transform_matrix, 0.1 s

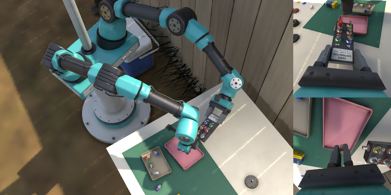R 804 -124 81, 4 0 -100, -24 97 -1, 10. L 808 71 82, 13 -87 -47, -96 1 -29, 60. Camera 1122 -541 1585, -37 29 -88, 74 67 -10
right matrix: -0.971 -0.237 0.042 0.804 -0.237 0.971 -0.003 -0.124 -0.040 -0.013 -0.999 0.081; gripper: 0.010
left matrix: -0.260 -0.957 0.131 0.808 -0.484 0.011 -0.875 0.071 0.836 -0.291 -0.466 0.082; gripper: 0.060

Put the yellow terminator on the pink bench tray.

right matrix: -0.993 -0.117 -0.003 0.808 -0.117 0.993 -0.001 -0.133 0.003 -0.001 -1.000 0.061; gripper: 0.000
left matrix: -0.260 -0.957 0.131 0.808 -0.479 0.010 -0.878 0.072 0.838 -0.291 -0.461 0.083; gripper: 0.050
